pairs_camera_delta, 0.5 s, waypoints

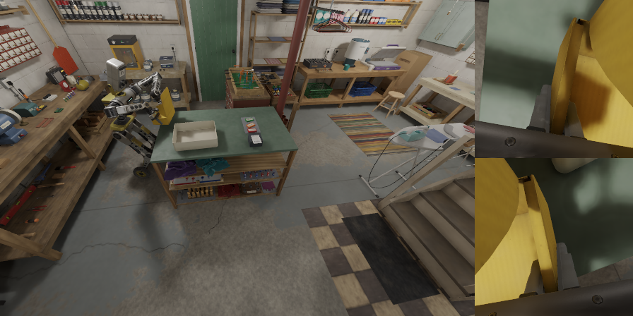R -756 -352 1680, 45 63 64, -2 72 -69, 9. L -752 -521 1843, 44 63 64, -1 72 -69, 9. Base. Camera 1925, 3 -70 -72

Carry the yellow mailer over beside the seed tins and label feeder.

R: position x=+0 y=+0 z=+1 rotation rx=+0.0 ry=-0.1 rz=+0.2 grip=-2 | L: position x=+0 y=+1 z=+0 rotation rx=-0.2 ry=+0.0 rz=+0.1 grip=-2 | base forward=+0 left=+0 turn_left=-1.7
